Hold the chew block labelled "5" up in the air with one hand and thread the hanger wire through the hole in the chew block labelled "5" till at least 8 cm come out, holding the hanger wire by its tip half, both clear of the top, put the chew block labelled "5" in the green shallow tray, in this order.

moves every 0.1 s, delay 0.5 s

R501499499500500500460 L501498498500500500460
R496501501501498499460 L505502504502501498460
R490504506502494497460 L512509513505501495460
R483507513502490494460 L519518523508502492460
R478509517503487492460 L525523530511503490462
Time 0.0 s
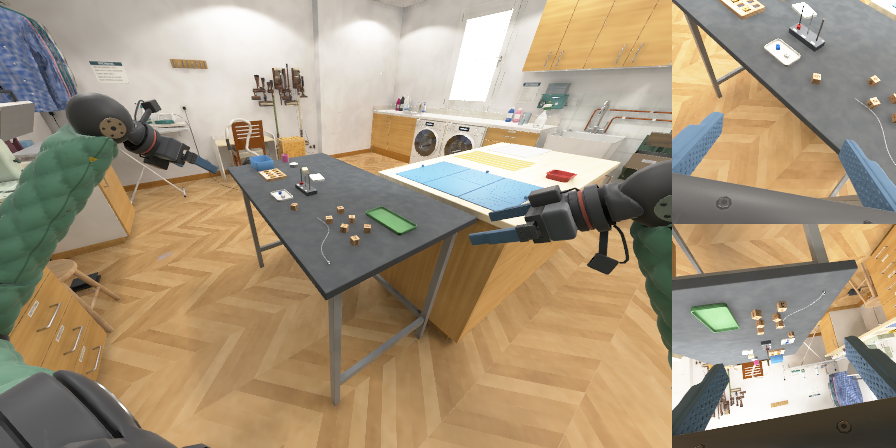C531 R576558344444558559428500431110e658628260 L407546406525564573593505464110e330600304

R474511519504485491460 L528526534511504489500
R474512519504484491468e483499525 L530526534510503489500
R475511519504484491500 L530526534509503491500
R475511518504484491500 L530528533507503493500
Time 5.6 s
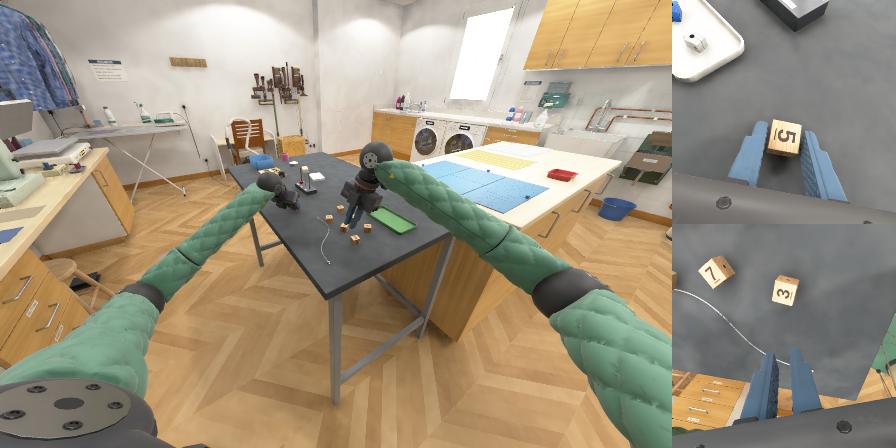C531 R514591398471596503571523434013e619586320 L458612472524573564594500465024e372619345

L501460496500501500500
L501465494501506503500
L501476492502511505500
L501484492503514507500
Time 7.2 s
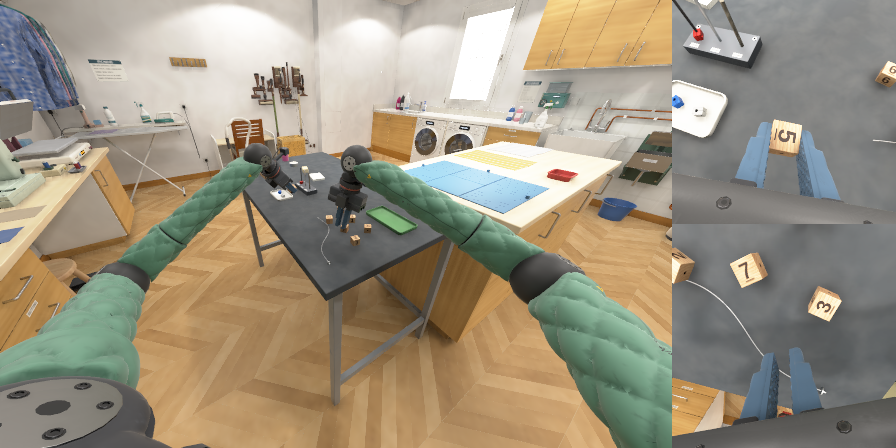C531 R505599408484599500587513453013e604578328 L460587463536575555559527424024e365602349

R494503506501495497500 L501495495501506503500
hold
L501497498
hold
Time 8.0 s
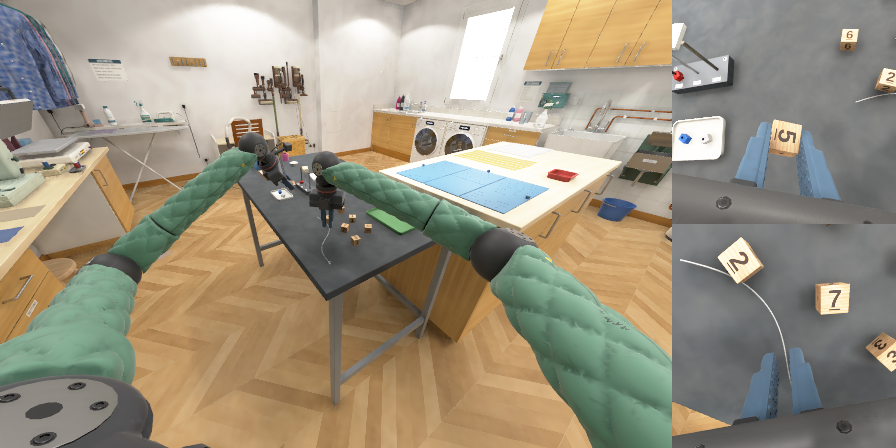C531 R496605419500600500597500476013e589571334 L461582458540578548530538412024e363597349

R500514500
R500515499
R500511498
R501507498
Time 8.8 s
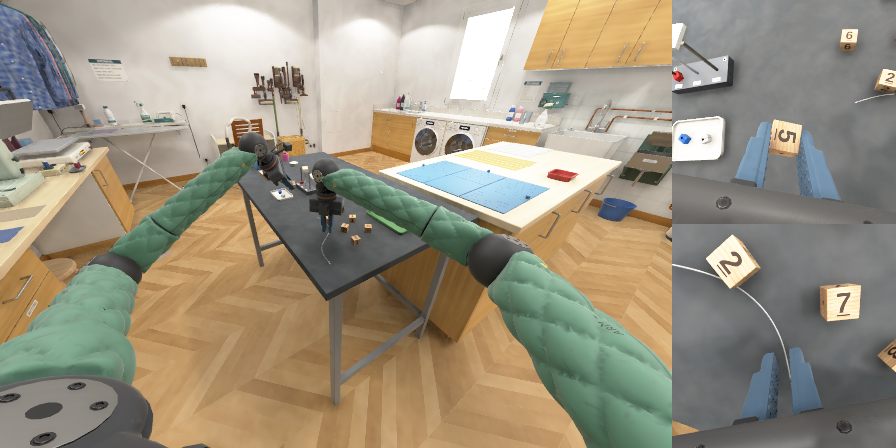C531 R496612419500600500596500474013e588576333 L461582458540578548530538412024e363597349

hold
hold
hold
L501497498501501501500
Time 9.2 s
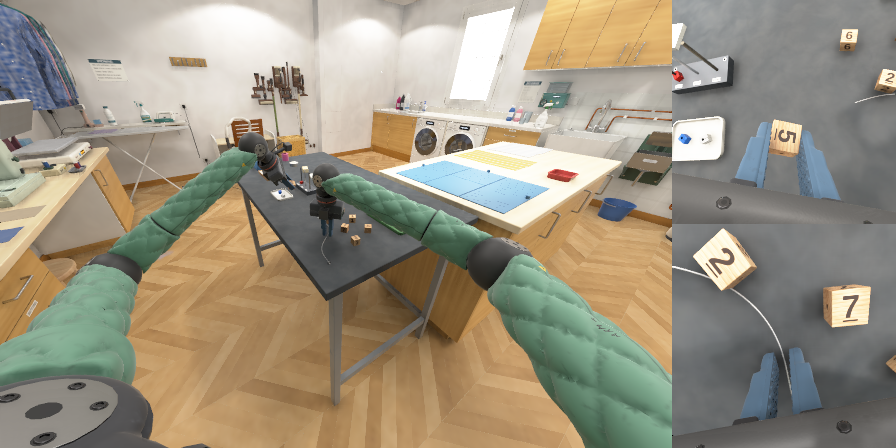C531 R496615419500600500596500474012e588577333 L461582458540578548530538412024e363597350

R501496498 L501494496501504502500
R501491498 L502490493502508504500
R500481498 L502487490503513506500
R500472496501499501500 L502484488503516508500
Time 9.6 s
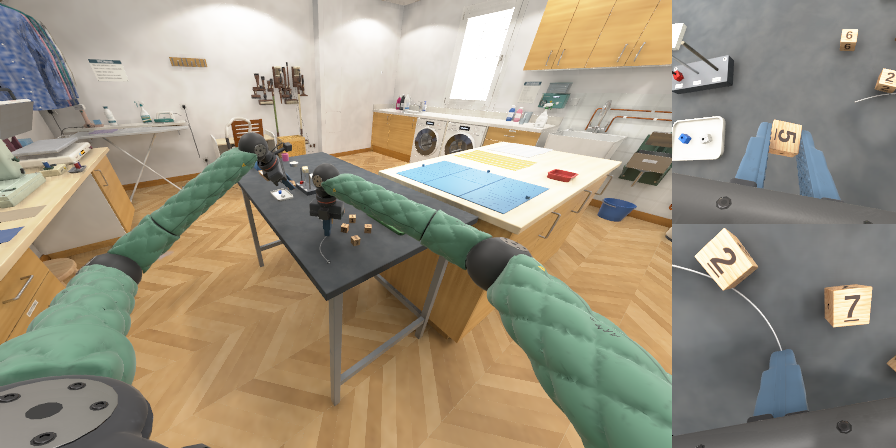C531 R496615419500600500596500474000e588576334 L461582458540578548530538412024e363597350

R500466489502495504500 L502483487503517508500
R501465482503492507500e514501496 L503483487503517508500
R502469477504489510500 L503485487503516509500
R502474475504488511500 L503484487503516509500
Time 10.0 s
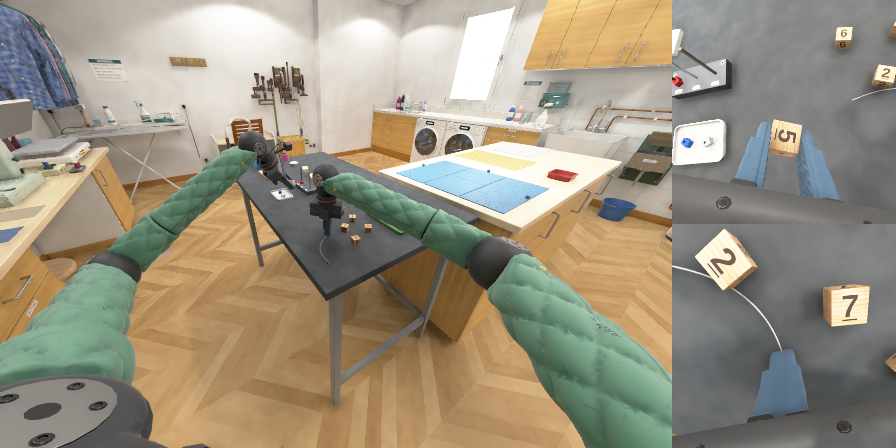C531 R496611419500600500596500474000e588575333 L461580456541579545517542411024e363595350

R502477476504487512500 L502483487503517509500
R501479478504487512500 L502484487503517508500
R499481480503486512500 L501484488503517508500
R499481482502486512500 L502484488503517508500
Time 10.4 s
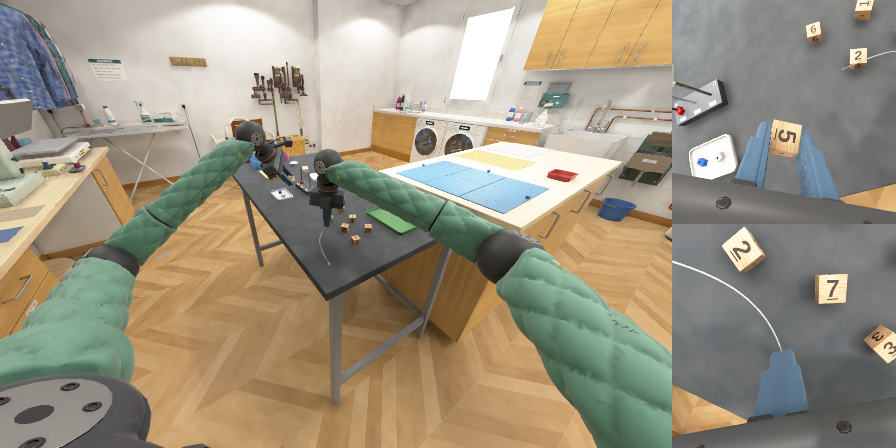C531 R496599414493600503598507482000e596573332 L462574452542582540494546412024e363591352

R497482484502486512500 L502483488503517509500
R497482486501487512500 L502485487503517509500
R494482487500487513500 L502484487503517508500
R493483489500487512500 L501484488503517508500e512497510
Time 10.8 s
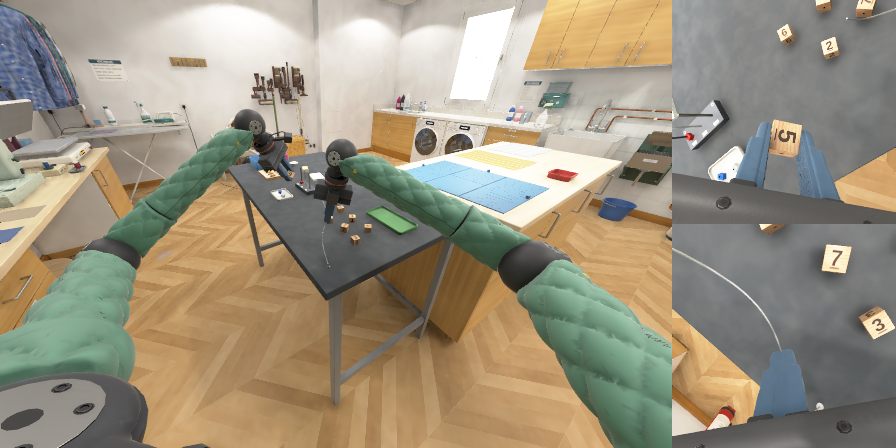C531 R496590405476597507597524501000e606577328 L463568447540585534467548419024e364586354

R492482489500486512500 L502484488503517508500e512497510
R492481488499486512500 L502484488503517508500e505487507
R493480488499486512500 L502483487503517509500e499479504
R494479487499487511500 L501482487504517509500e498476503
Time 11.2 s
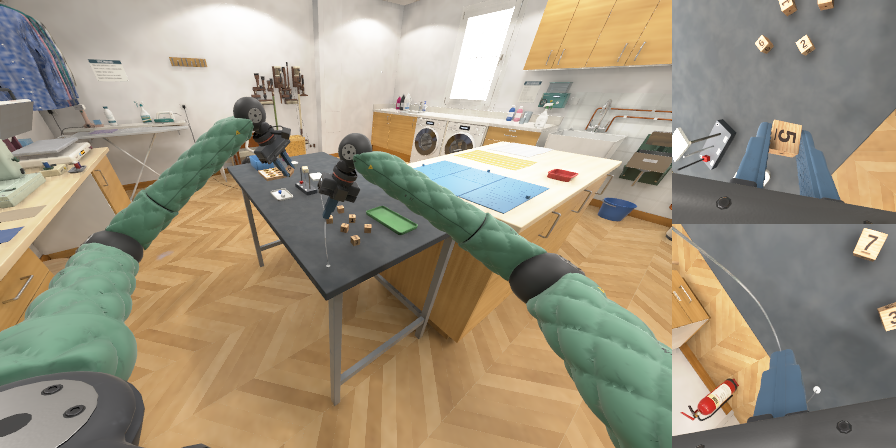C531 R494582399456590502587543523000e609583326 L463561442537589527439545435024e366582357

R495478488498488510500 L502483487504517508500e499477503
R495477489498488510500 L501484488503517508500e500478503
R496478491498490508500 L501484488503516508500e502480504
R498479493498494505500 L502484488503516508500e501478503
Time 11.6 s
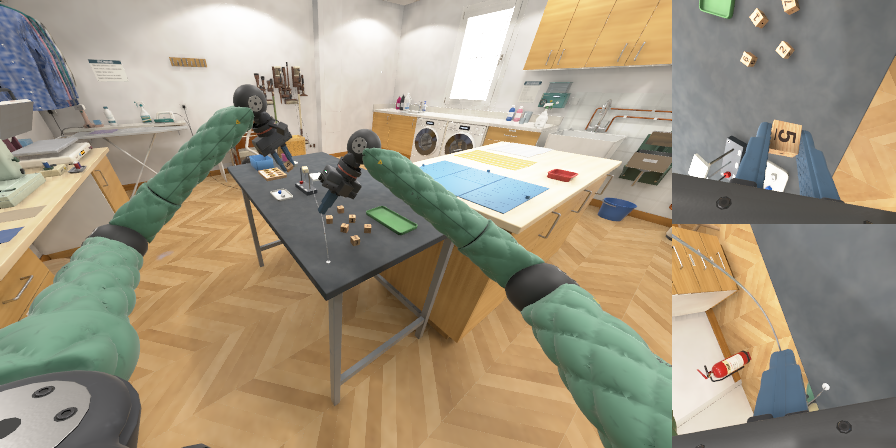C531 R491576395443582492574555537000e607588325 L463556438533592523422540452024e367576359

R499483495499497502500 L502484488503517508500e502480503
R500487497500498501500 L501482488503517508500e501479502
R501493497 L501483488503517508500e501480502
Re495501502 L501484488504517509500e502481502
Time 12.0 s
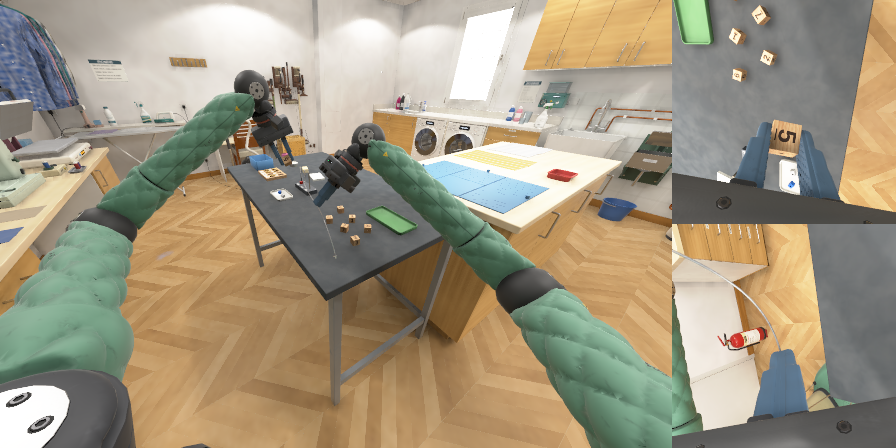C531 R488566390434572478556567549000e603591326 L464550433526594521407530478024e365566359

L502484488503517508500e503482502
R500499499 L502483488503516508500e502482501
L501485490503514507500e501483500
L501487492503512506500e502482500
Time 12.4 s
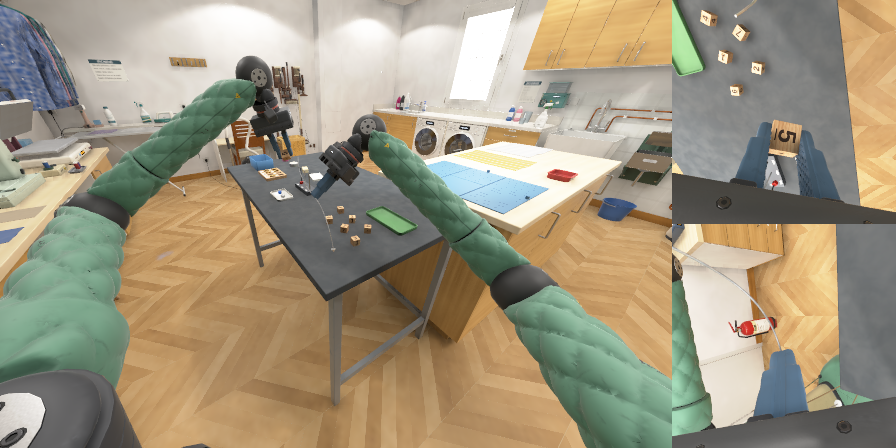C531 R488562389433570475553568550000e601589327 L464544429520596519402521500024e364556359

L501490493502510505500e502485500
L501492494501507504500e501492500
L501494496501504502500
L501496497501503501500
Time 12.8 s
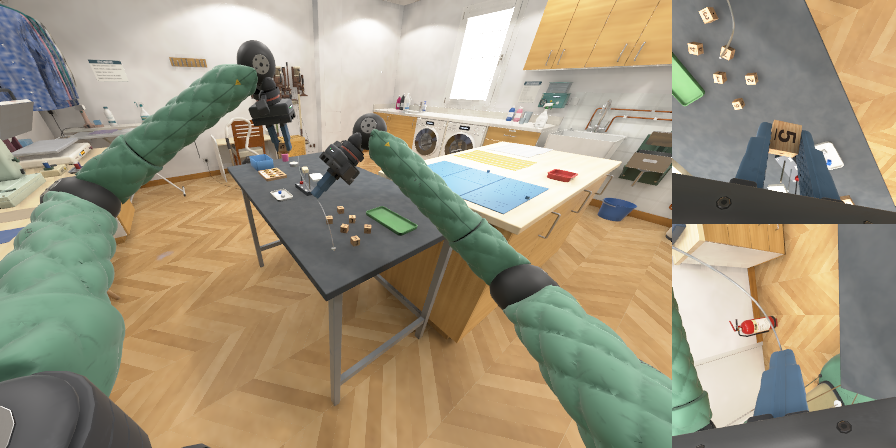C531 R488562389433570475553569550000e601589327 L464538425513597520403508524024e364548358

hold
hold
hold
L508498493501499498500
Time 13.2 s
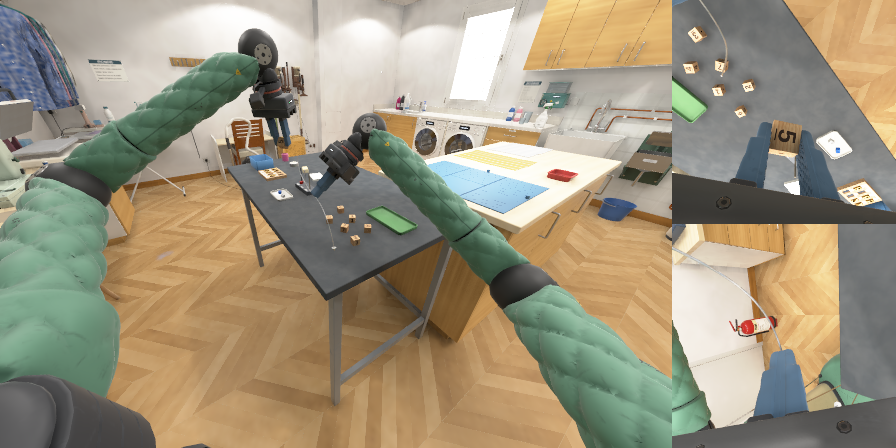C531 R488561389433570475553569550000e601589327 L464535423510597521407501537024e364543358

L515499487503498496500
L521499483504497495500
L523499481504497494500
L521499483504498494500
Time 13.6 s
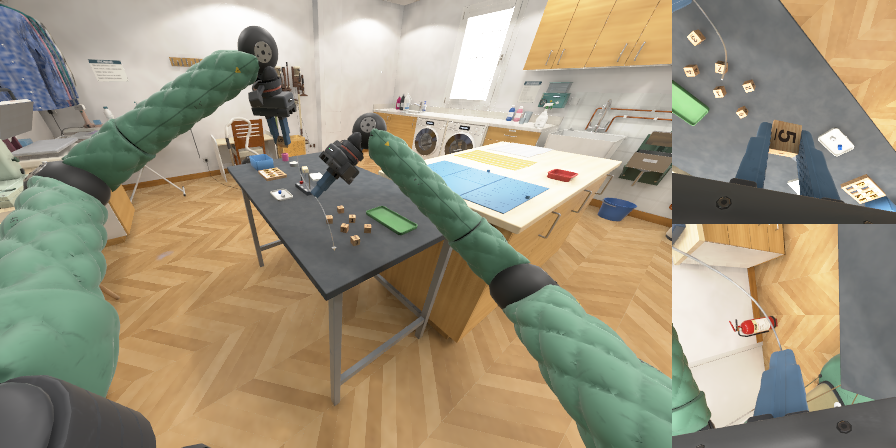C531 R488561389433570475553568550000e601589327 L464534422510597522408500539024e364543358

L516499487504499495500
L511499490502499497500
L507498493501499498500
L505498496
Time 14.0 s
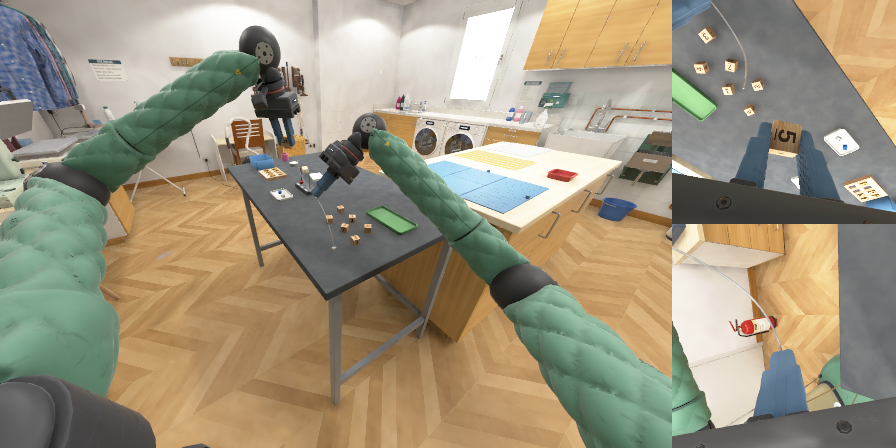C531 R488561389433570475553569550000e601589327 L471535418514596526407504536024e364543358

hold
hold
hold
L500500496503499498500
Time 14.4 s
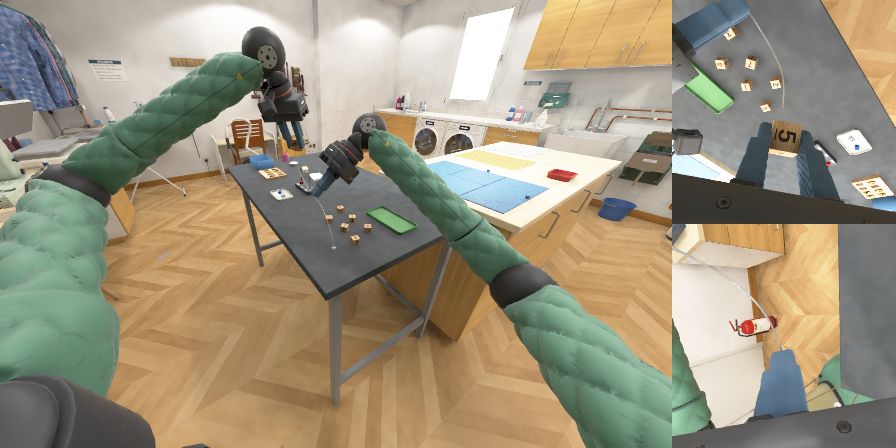C531 R488561390433570475553568550000e601589327 L476535413519593530406508534024e363544358

L499502494506499496500
L498503494506499496500
L499502495504499497500
L501501496
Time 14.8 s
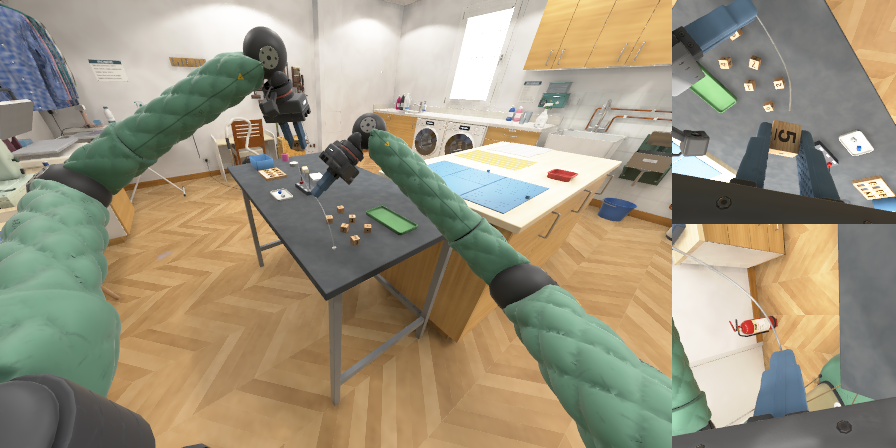C531 R488562389433570475553569550000e601589327 L477535413520593531406509534024e363544358

L502501497
L501501497
L500501497
L500501496
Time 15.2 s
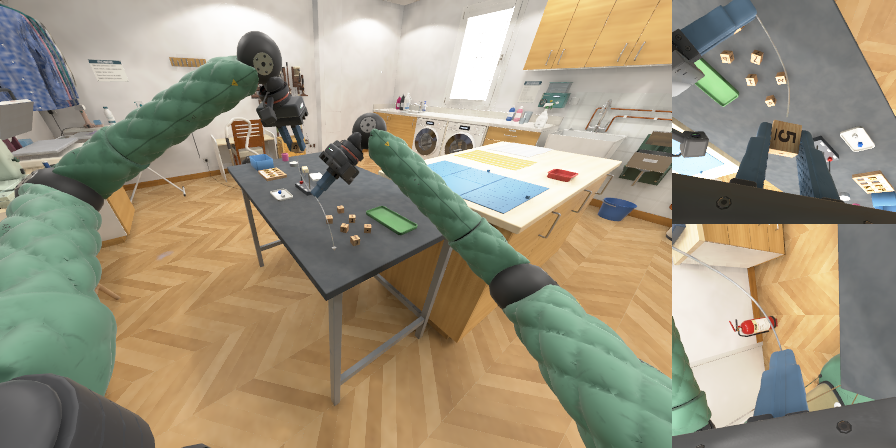C531 R488561389433570475553568550000e601589327 L477537411523590537406511533024e359546354

L501502496
L501503496
L501503497
hold
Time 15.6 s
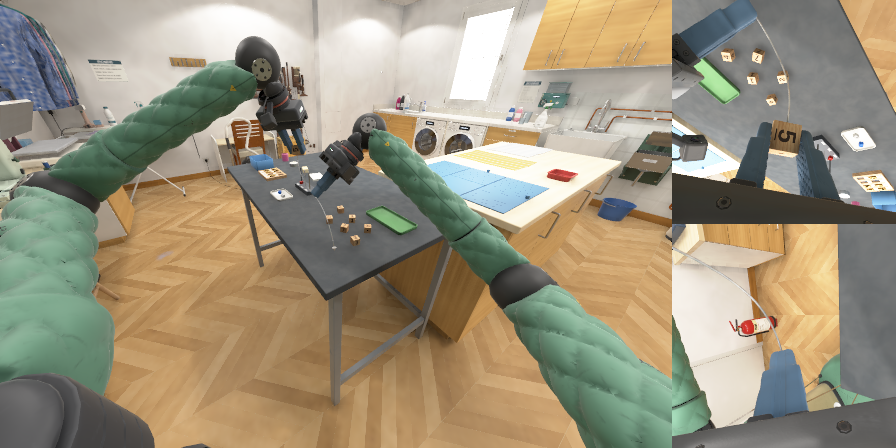C531 R488562390433570475553569550000e601589327 L476538410524589538406511533024e358546354

hold
hold
R501495500
R501492501499500501500 L501498498500500499500
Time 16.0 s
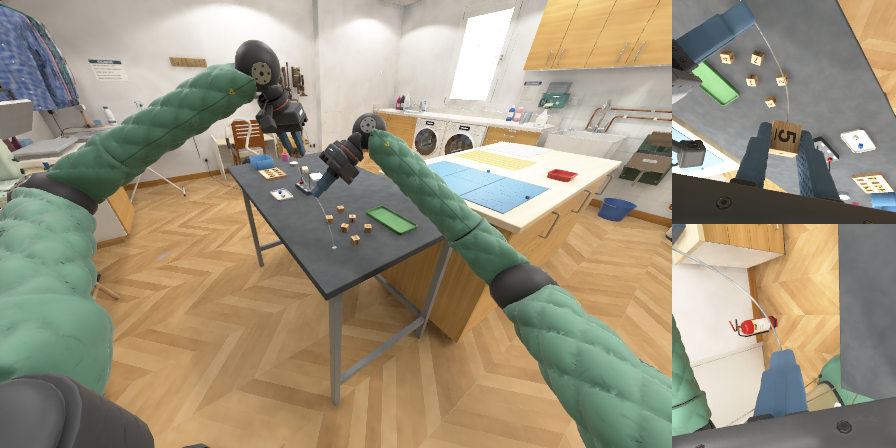C531 R488561390433570475553568550000e601589327 L477540410524589538406511533024e358547353

R500489502 L501498498499499496500e497501497
R499488503499500502500 L501498498498498492500
R499485504 L500498498497496489500
R499484504499500502500 L500498498496495486500
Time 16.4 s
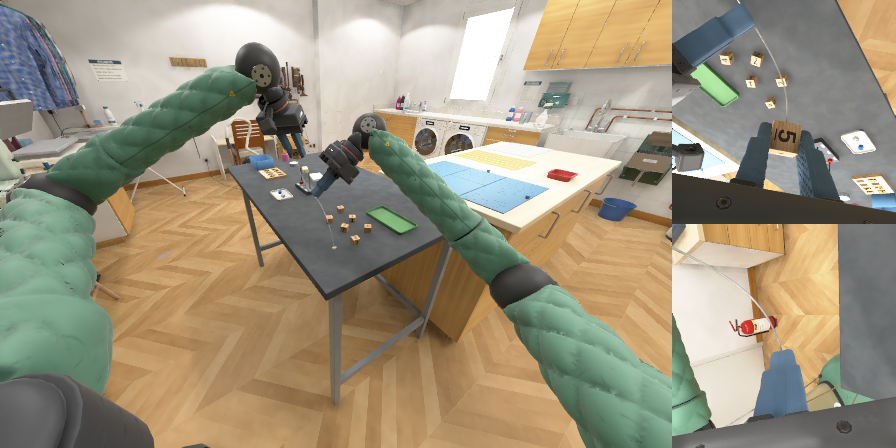C531 R488561390433570475553569550000e601588327 L477540410524589538406511533024e358547353

R498483505499499502500 L501498499495495485500
R498484505499499502500 L501497499494496485500
R497485506499500502500 L502498498493497486500
R496486506499500502500 L502498498492497487500
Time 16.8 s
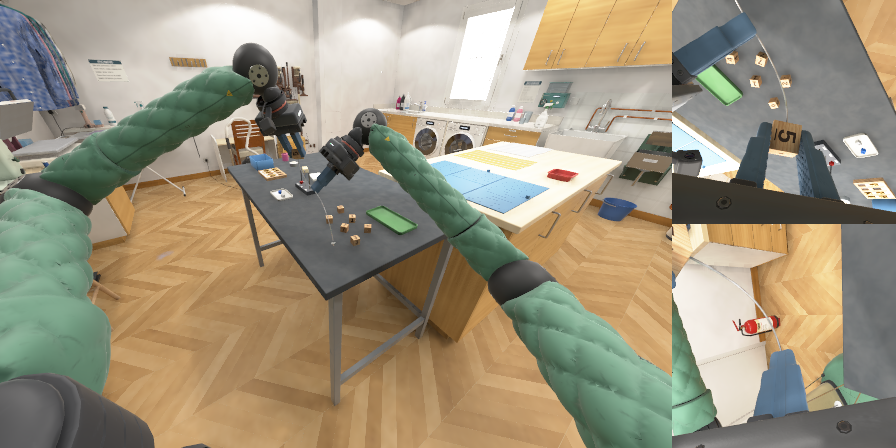C531 R488556392432568474552570549000e599586329 L477540409532588536407522529024e354548350

R495486506499500502500 L501498498491498487500
R494486506499500502500 L501498498490498488500
R493487507499499502500 L500498498489499488500
R493488507499499502500 L501498498488500489500
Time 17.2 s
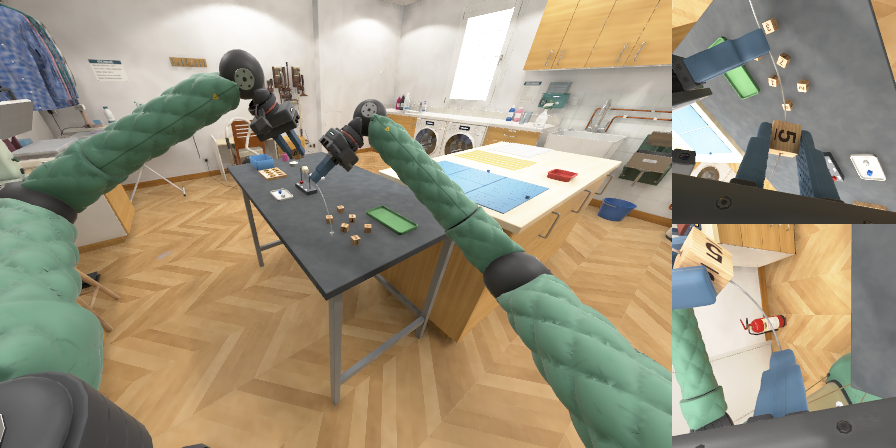C531 R487551394430566472549572548000e596582330 L477540410546583532411541522024e349550345

R493489509 L501497498488501489500
R493490508 L502498498487501490500
R493491507 L501498498488501492500
R494493506 L501498498489502493500e502502500
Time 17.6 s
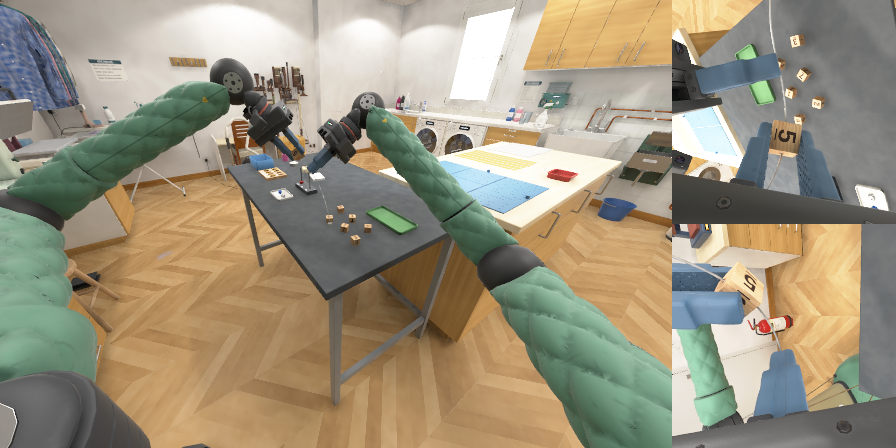C531 R484545398428563471547575547000e592578332 L477540409561577520421560510024e346553342

R496495504 L501497498492502494500
R498496502 L501497498494501496500
R499497500
hold
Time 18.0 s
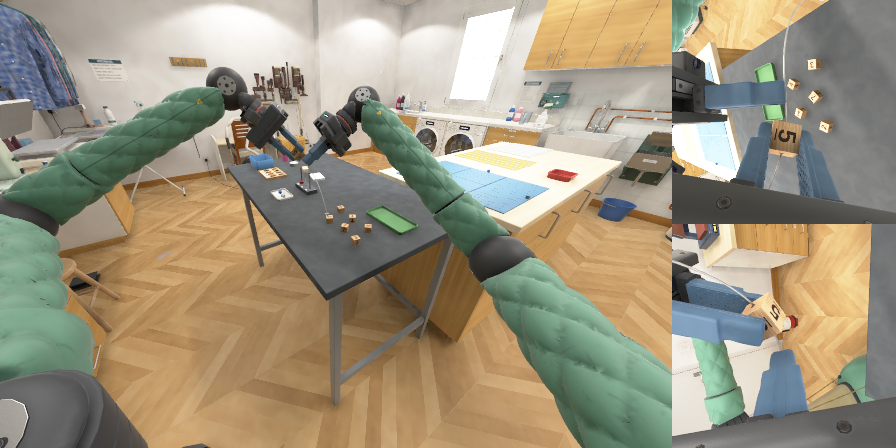C531 R481542402428562470546576547000e587574334 L477540409571570507429571500024e345554340

hold
hold
hold
hold
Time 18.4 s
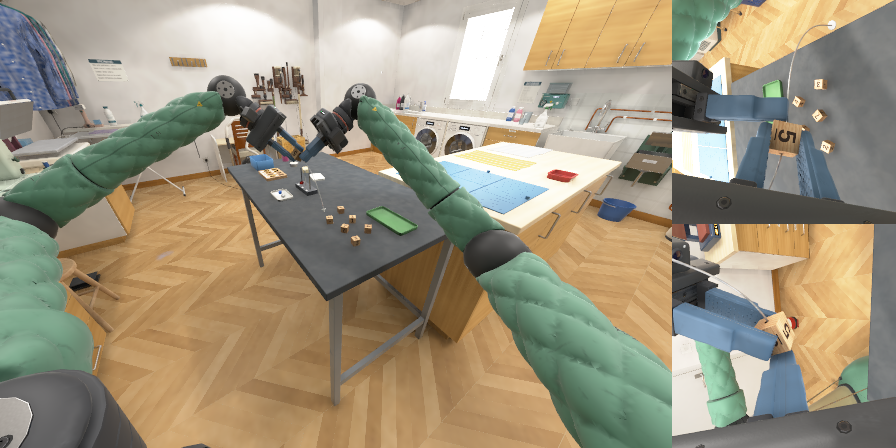C531 R480541404428562470546576547000e586572335 L478540409576565498435575493024e345555340

hold
hold
R501498499500500500524
hold
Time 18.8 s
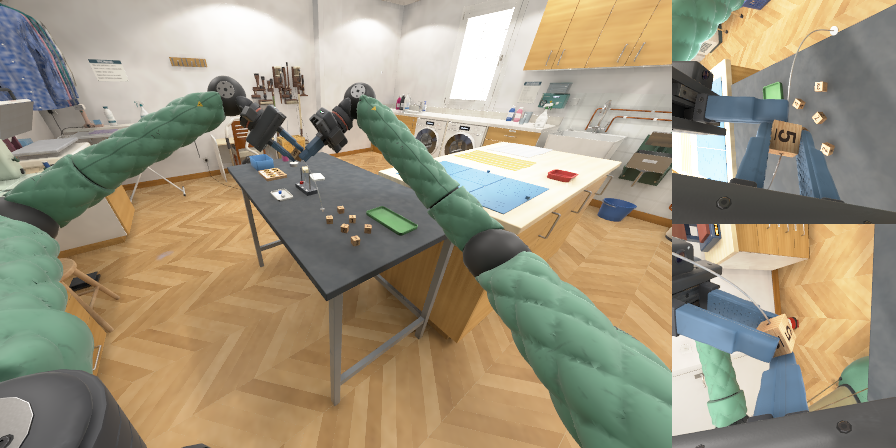C531 R480541404428562470546576547000e585572335 L477540409576566498435575493024e345555340

R500498498
hold
R501497498
R507494499
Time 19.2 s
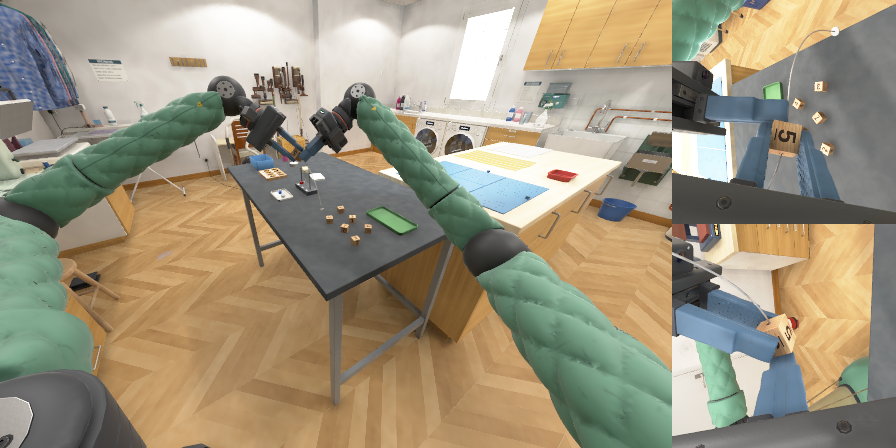C531 R480541404428562470546576547001e585572335 L477540409576566498435575493024e345555340

R514489499
R519485497
R521483492
R517481478e509502498
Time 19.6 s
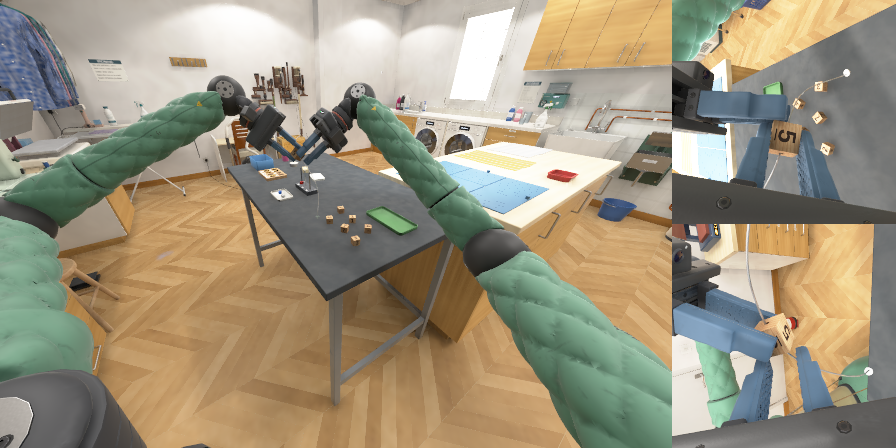C531 R480541404428562470546576547024e586572335 L477540409576565498435575493024e345555340

R511480464 L502499499
R505482460 L511501503497497500500
R504484465 L521504508492494501500
R503488473 L532508514489491502500
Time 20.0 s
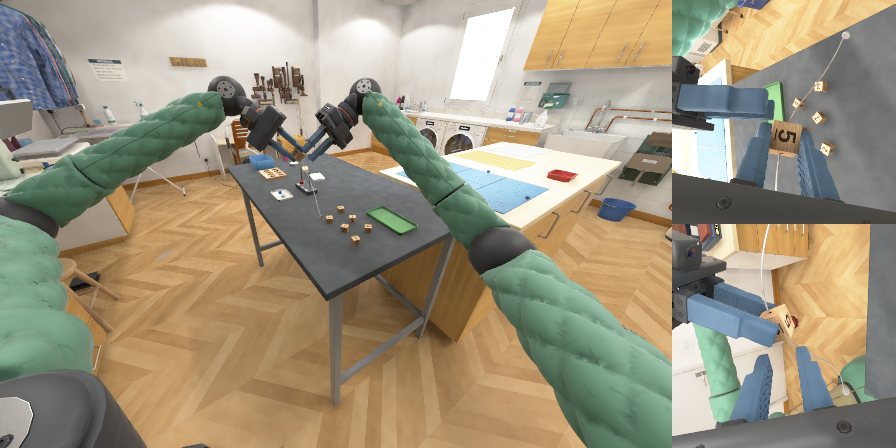C531 R485537404428562470546576547024e590570334 L478540409575566498435575493024e345555340

R503492482 L539510518487488503500
R501495490 L543511518486487503500e535502534
L543511518485487503500e535500532
L542510517486487502500
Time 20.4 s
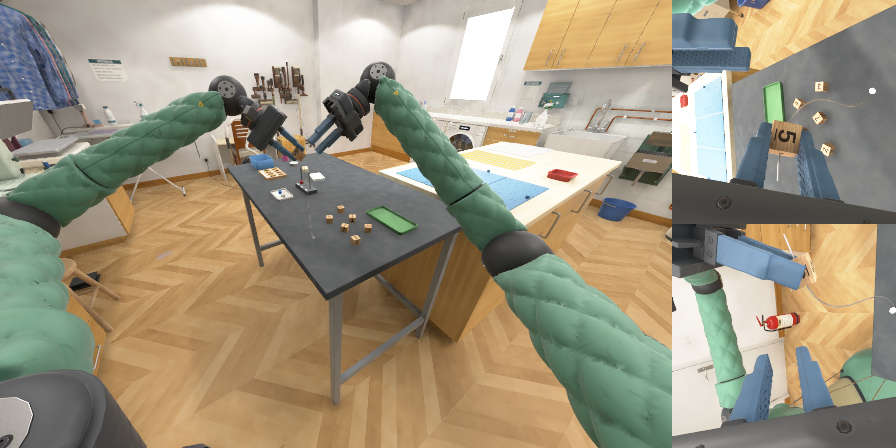C531 R489529390428562470546575547024e596572332 L480540410575566498435575488024e348555344

L542509517486487502500
L542510518486488503500
L542511518486488503500
L543511518486487502500
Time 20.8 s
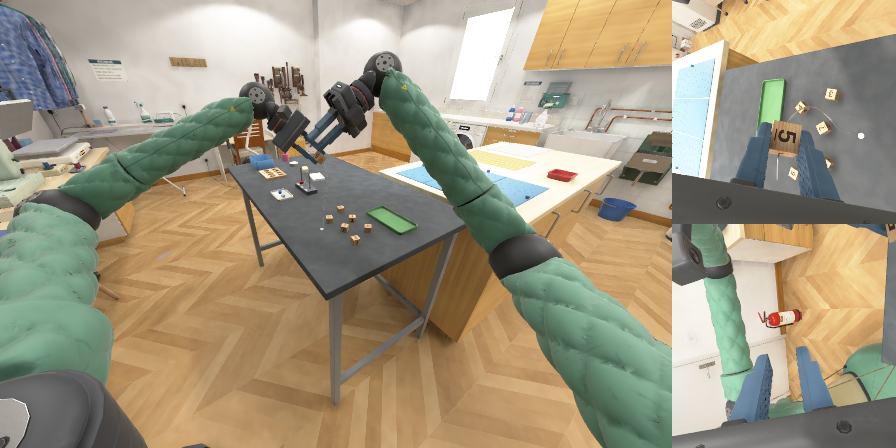C531 R489527384428562470546576547024e598573331 L496545418573569497435567463024e361555356

Re496501501 L541510517486487502500e540499523
L542510517486487503500
L542509517486487503500
L542510517486488502500
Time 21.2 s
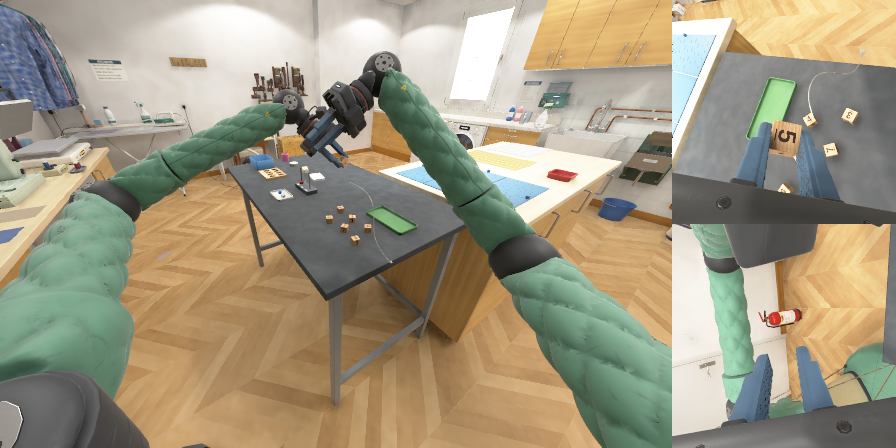C531 R489527384428562470546576547024e597573331 L514551426571571494442553439024e377555368

L542510518486488502500
L542510518486487503500
L542509517486487503500
L538508515488489502500
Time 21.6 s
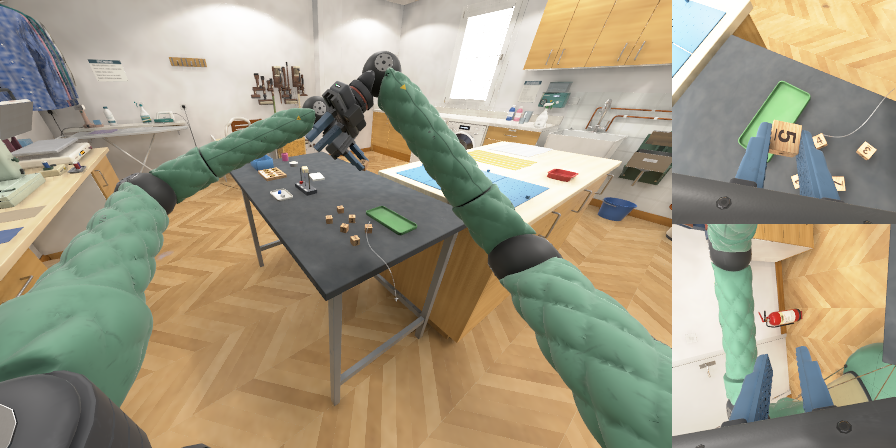C531 R489527384428562470546576547024e597573331 L534557434568573492455533417024e393554376

Re497501501 L531506513490491501500e539500510
L522504509493493501500e531499507
L515501505495495501500e525503505
L507500502e516504503
